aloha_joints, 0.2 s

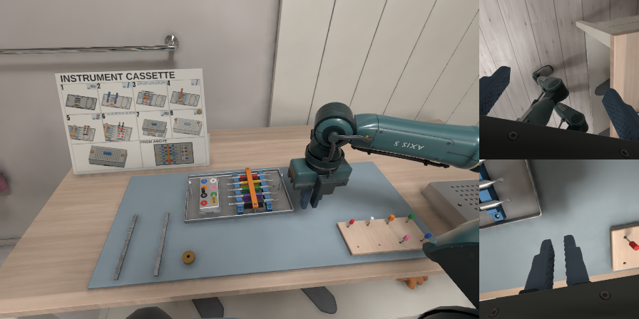R joints 66 72 -71 125 -99 91 66, 359 -295 902, 0 0 -100, -24 -97 0, 14. L joints 114 101 -102 127 -87 102 -101, 287 423 982, 0 1 -100, 79 -62 0, 110. Torso joints 373. Base. Camera 109 -30 1310, 71 -27 -65, -35 -94 0
[1.992, 1.761, -1.787, 2.220, -1.523, 1.775, -1.766, 1.00, 1.149, 1.255, -1.236, 2.182, -1.720, 1.590, 1.147, 0.12, 0.373, 0.000, 0.000, 0.000]

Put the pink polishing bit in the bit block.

[1.992, 1.761, -1.786, 2.221, -1.523, 1.776, -1.766, 1.00, 1.164, 1.321, -1.209, 2.215, -1.675, 1.604, 1.178, 0.19, 0.373, 0.000, 0.000, 0.000]
